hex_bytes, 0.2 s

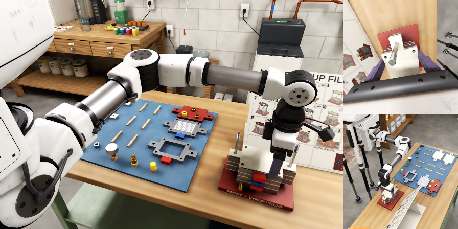R 266 462 434, 0 100 1, -38 1 -93, 89. Base. Camera 567, -2 57 82, 100 3 0

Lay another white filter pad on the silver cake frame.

8017F7824800800800448800800800
